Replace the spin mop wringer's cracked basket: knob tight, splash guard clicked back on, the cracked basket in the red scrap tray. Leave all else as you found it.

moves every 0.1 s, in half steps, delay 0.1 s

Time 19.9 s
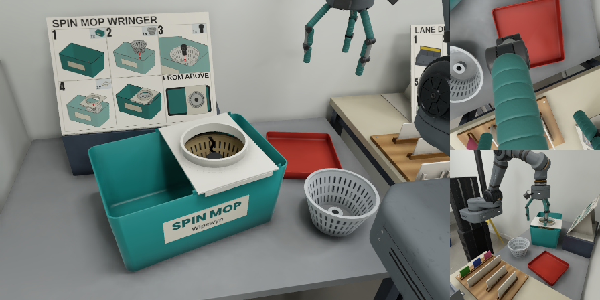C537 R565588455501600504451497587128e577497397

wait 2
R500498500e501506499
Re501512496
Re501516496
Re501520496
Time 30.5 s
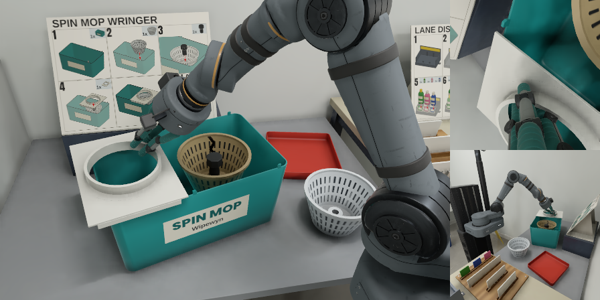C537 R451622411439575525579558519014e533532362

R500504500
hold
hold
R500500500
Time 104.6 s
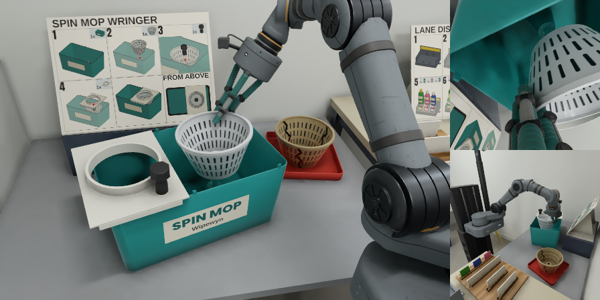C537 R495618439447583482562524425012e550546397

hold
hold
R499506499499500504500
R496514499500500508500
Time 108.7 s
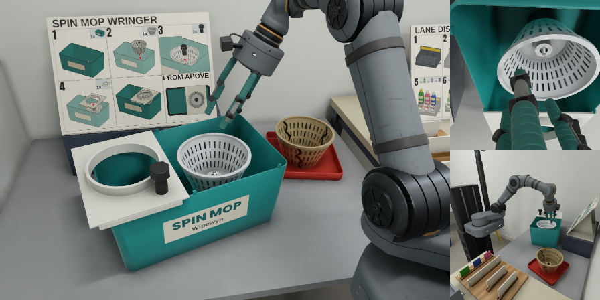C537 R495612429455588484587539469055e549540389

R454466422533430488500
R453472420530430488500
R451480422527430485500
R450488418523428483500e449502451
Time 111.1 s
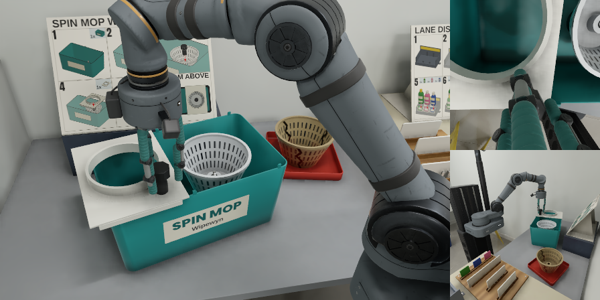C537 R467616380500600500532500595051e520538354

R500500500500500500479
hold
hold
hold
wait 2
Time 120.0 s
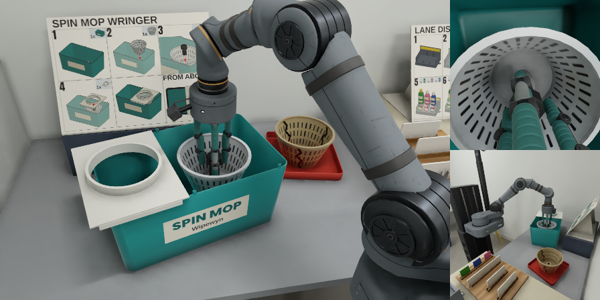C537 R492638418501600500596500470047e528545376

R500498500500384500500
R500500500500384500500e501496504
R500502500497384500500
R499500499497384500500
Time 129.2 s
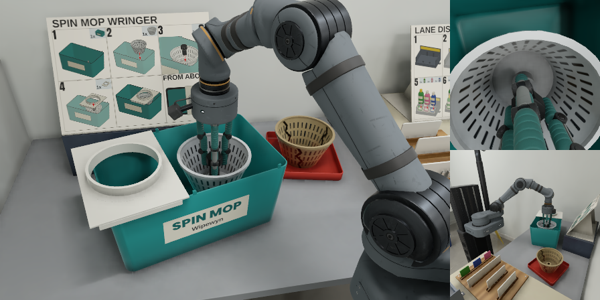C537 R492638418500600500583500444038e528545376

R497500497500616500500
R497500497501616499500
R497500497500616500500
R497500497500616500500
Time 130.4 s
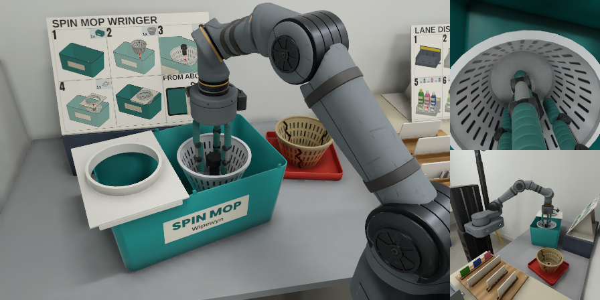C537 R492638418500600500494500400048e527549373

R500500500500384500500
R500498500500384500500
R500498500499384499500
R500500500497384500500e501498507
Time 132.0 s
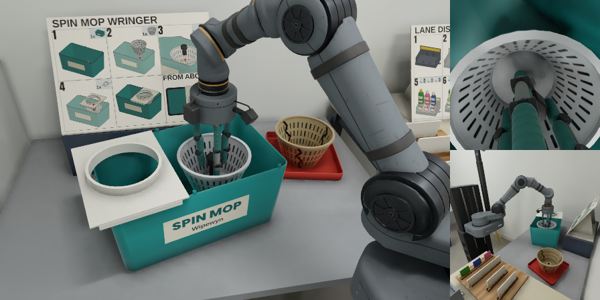C537 R492638418500600500468500595048e530541380

R501500501497382500500
R501502501497384500500
R500502500500392500491
R499500499500434500500
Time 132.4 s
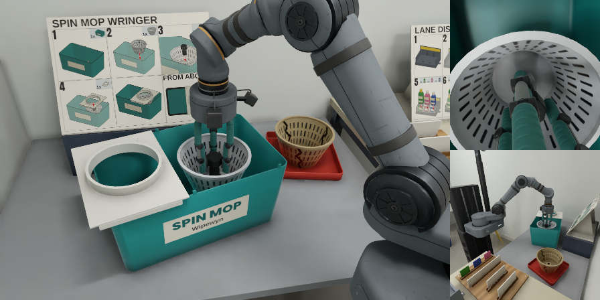C537 R492638418500600500406500535048e531540382

hold
hold
hold
hold
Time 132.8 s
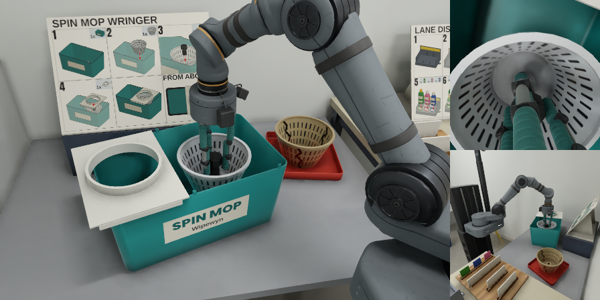C537 R492638418500600500400500506041e532540383

hold
R500500500500548500490
R500500500501598501500e492502489
R500500500501616501500
R501500499500616500500
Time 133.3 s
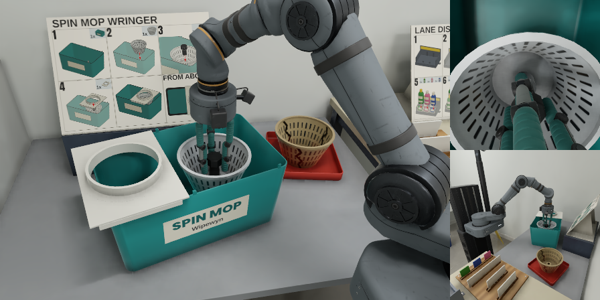C537 R491638418500600500409500541040e531540382

R501500499500618500500
R503500497501618499500
R503500497501616499500
R503500494501616499500
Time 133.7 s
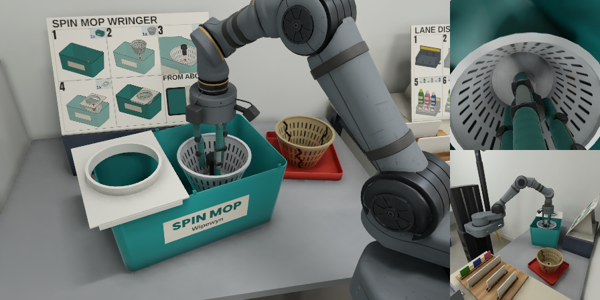C537 R491638418500600500474500597040e530541380

R503500494501618499500e490508484
R501500493501616499500
R501500493501616499500
R500500492499618499500
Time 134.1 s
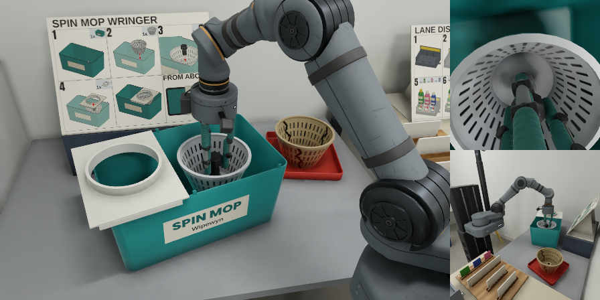C537 R492638419499600500558500582040e529543378

R499500493499616499500
R497500491499616499500
R497500491499616499500
R496500493499616499500e493514487
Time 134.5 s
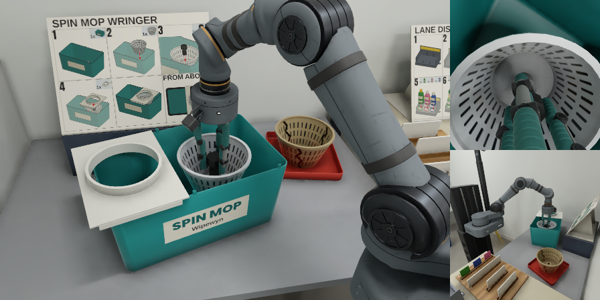C537 R492638419500600500600500506040e529544377

R496500493500616500500e493514487
R494500494500616500500e494514491
R494500494500618500500
R493500496500616500500
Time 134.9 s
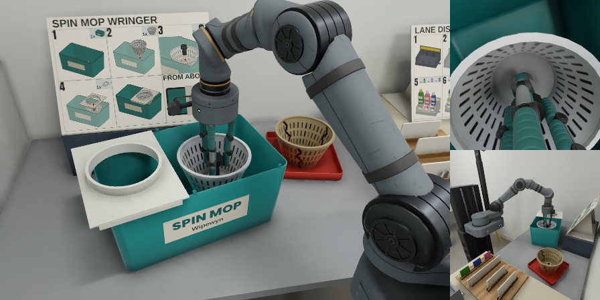C537 R493638418500600500569500427040e528547375

R493500496500616500500
R494500497500616500500
R493500499501616501500
R494500500501608501504
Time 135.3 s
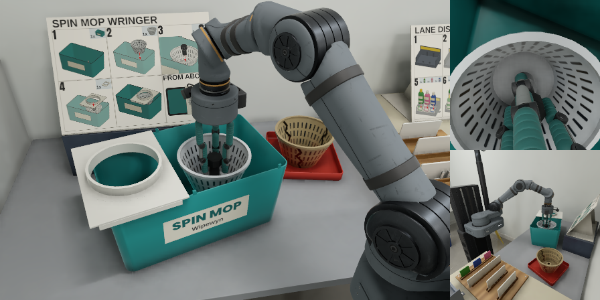C537 R492638418500600500487500401040e527549374

R494500500500568500500
R496500501500514500510
R497500500500452500507e499500499
R499500499500404500500
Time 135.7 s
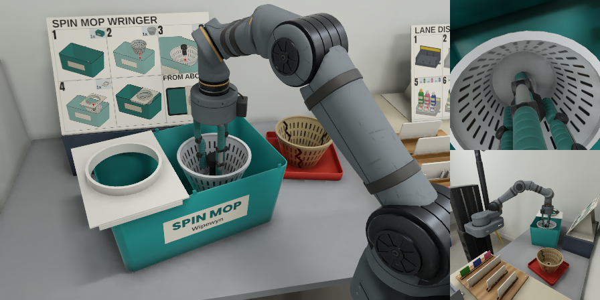C537 R492639418500600500441500419044e527550373

R500500500500386500500
R501500501500384500500
R500500500499384501500
R499500499499384501500
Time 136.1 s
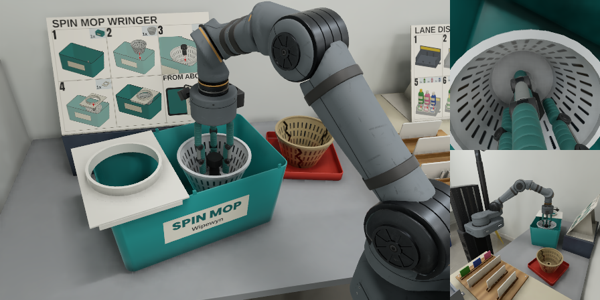C537 R492639418500600500516500401047e527548374

R500500500500384500500
R500500500500382500500e500494506
R500500500499384501500
R500500500499384501500
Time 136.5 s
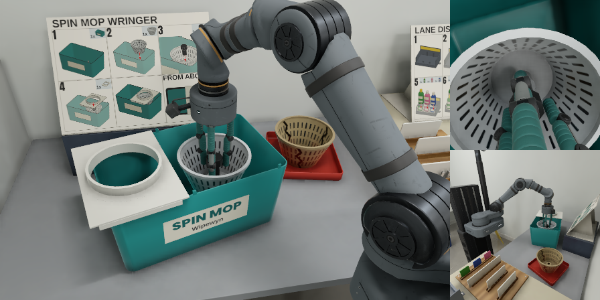C537 R492639418500600500587500450047e528546375

R501500501500384500500
R500500500499384499500
R499500499499384499500
R500500500499382501500
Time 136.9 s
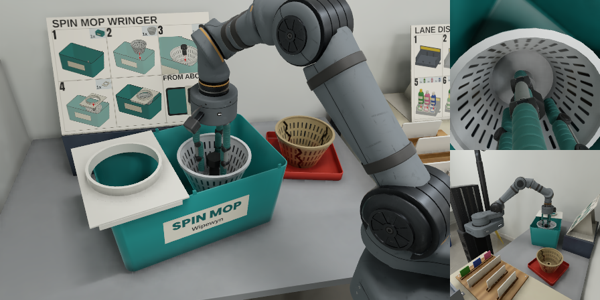C537 R492639418500600500594500535047e528544377

R500500500499384501500e504496504
R500500500500384500500
R500500500500382500500
R501500501499384499500
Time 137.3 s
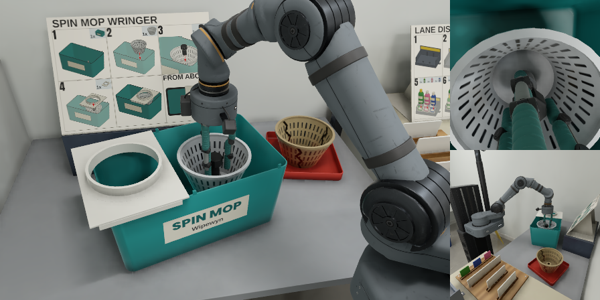C537 R492639418500600500532500595047e529542378

R501500501499384499500
R500500500499384501500
R499500499499382501500
R500500500500382500500
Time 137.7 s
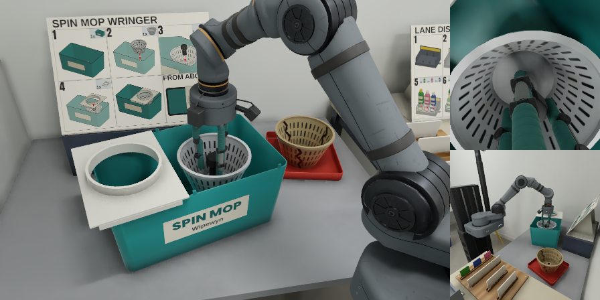C537 R492639418500600500448500585047e531541381

R500500500499384499500e501498504
R500500500499392499491
R499500499500434500500
R501500501500486500483
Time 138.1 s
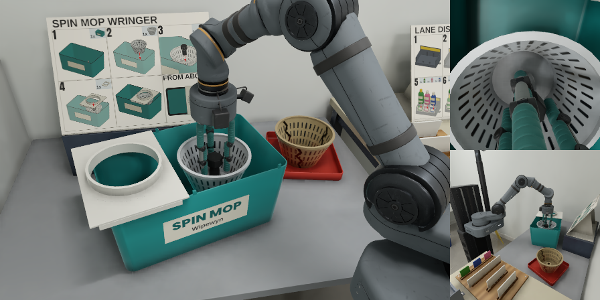C537 R492639418500600500401500515047e531540382

R501498501500544500500
R500500500500588500500
R500500500500606500500
R501500499500610500500
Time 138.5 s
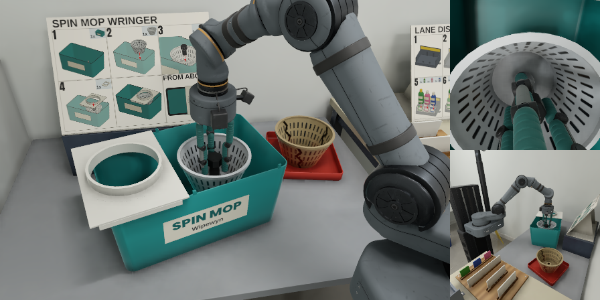C537 R492639418500600500407500538040e531540382

R501500499500608500500
R503500497500608500500e494506486
R503500497501608499500
R501500496501608499500
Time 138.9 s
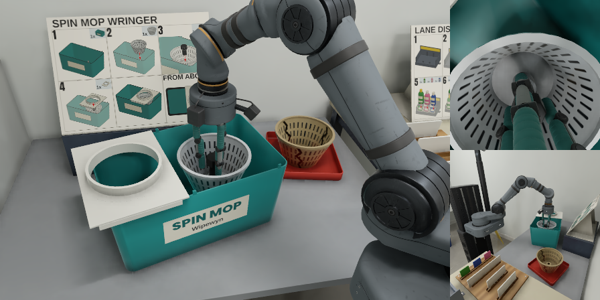C537 R491639418500600500465500594040e530541380

R501500496501608499500
R501500496501608499500
R501500493501608499500
R501500493501608499500
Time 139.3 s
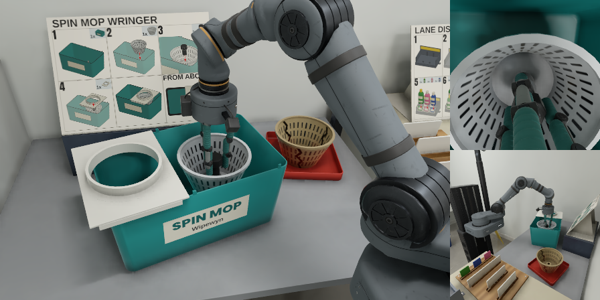C537 R492639419499600500545501589040e529543379

R499500493500608497500
R499500493499606499500
R497500491499606499500e493512487
R496500493499608499500e492516486
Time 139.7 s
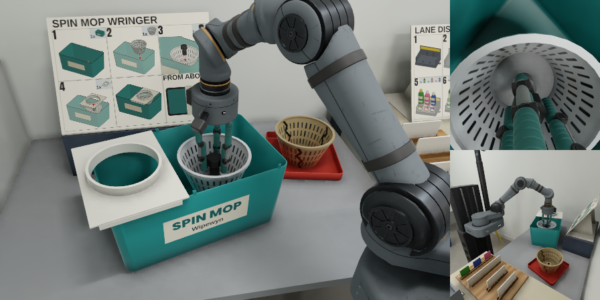C537 R492639419499600500596501529040e529544377

R496500493500608497500
R496500493500608497500
R494500494500608500500
R494500494499604501500
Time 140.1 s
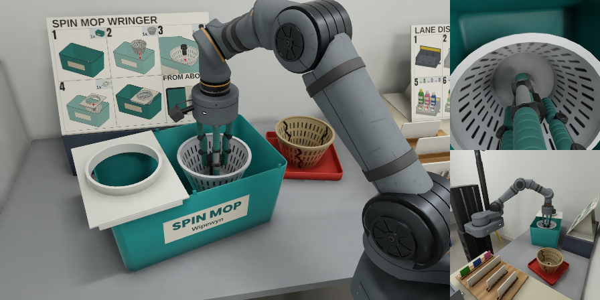C537 R492639418500600501586500449040e528546375

R493500496500592500500
R497500497500578500500
R497500497500572500500
R497500497500568500500
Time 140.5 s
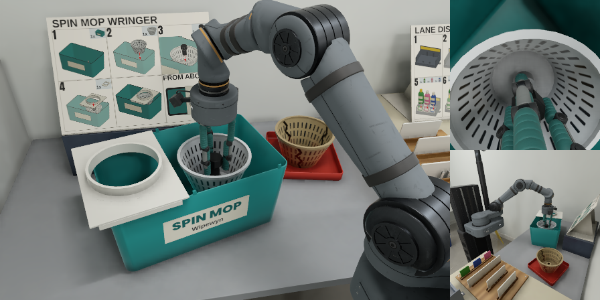C537 R492639418500600501535501406039e527548374

R497500497499542501500
R497500497499518501500
hold
hold
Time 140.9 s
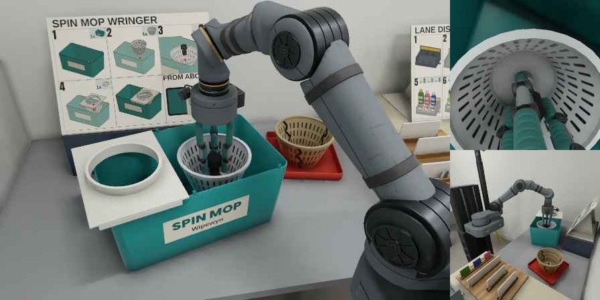C537 R492639418500600500506500400038e527548374

R497500497500504500513
hold
hold
hold
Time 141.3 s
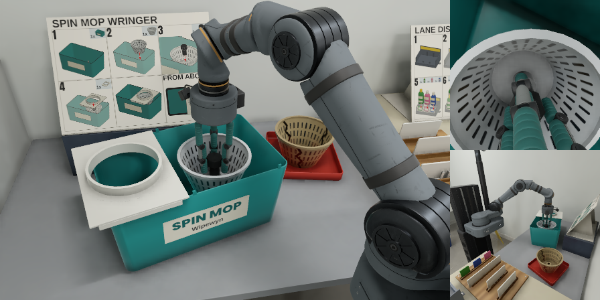C537 R492639418500600500504500400043e527548374

R501500501
hold
hold
hold
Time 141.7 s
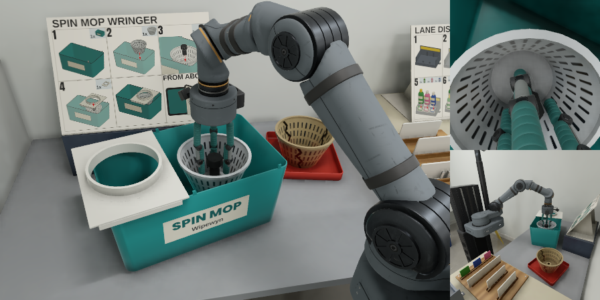C537 R492639418500600500503500400051e527548374

R500474500503486506500
R499444501507470510500
R497416500511458514500
R490406499514450514500
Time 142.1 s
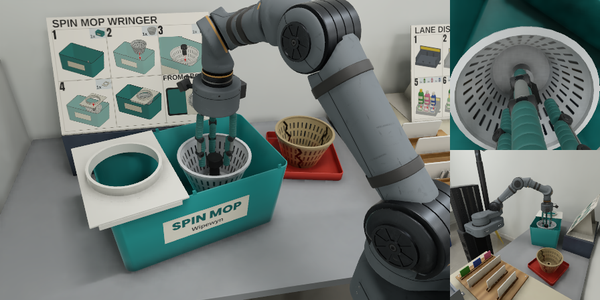C537 R491631418494600503518504402051e530544371

R479416496520444514500e527460456
R465434493524440513500e519472451
R451458487528438512500
R441476483532440510500
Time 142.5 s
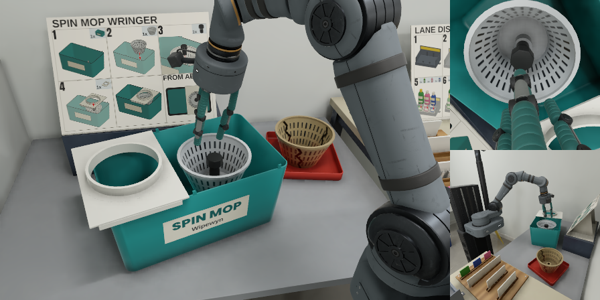C537 R486614416480597514556523421051e536535362

R437484481532440510500
R435484480534440512500
R435486482535442510500
R435486482535442510500
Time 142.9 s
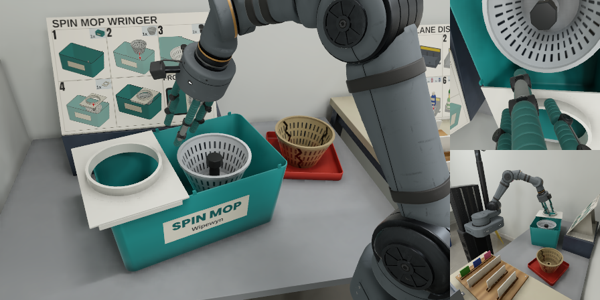C537 R472610412463589524581544462051e537532352

R435486480532442510500
R439488481531444512500
R452490485525454509500
R468492490518470507500
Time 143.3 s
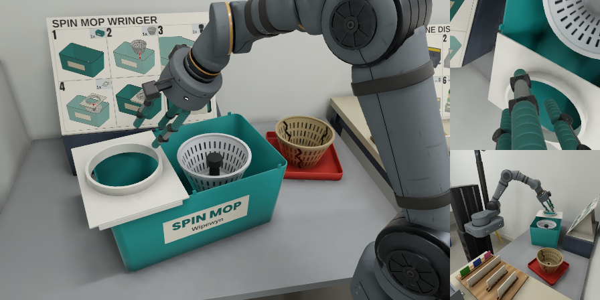C537 R459607407445580526583554509051e538531348

R483496494510484504500
hold
hold
R500500500
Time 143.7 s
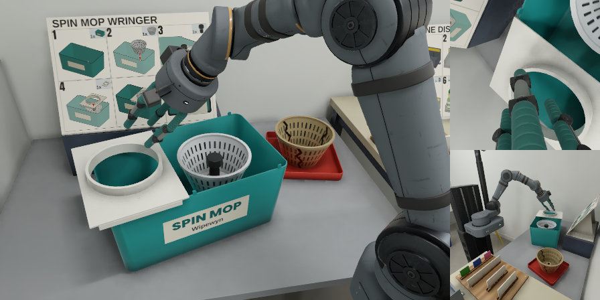C537 R456606406441577525581555522051e538531348

R497504500
R489518506
R479534510
R479542513
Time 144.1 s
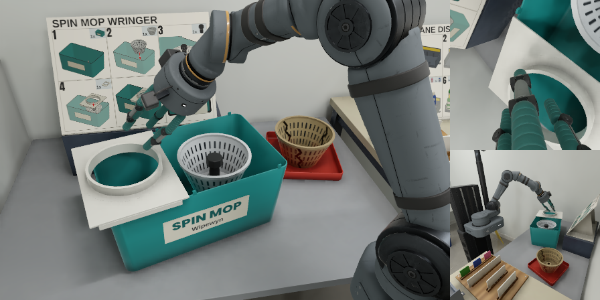C537 R454609407441577525581555521051e536532349

R483540508
R490534504
R494532500
R497530500e490520501
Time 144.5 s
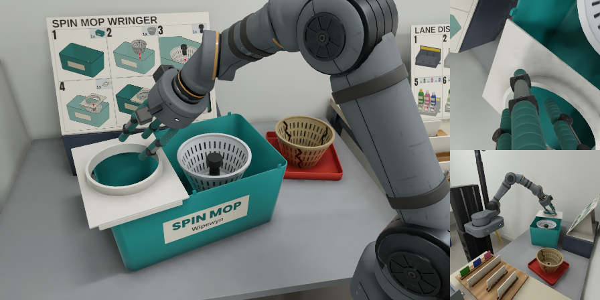C537 R451617409441577525581555521051e532536352

R501526501500500500484
R503516503
R504506510500500500469
R506500511
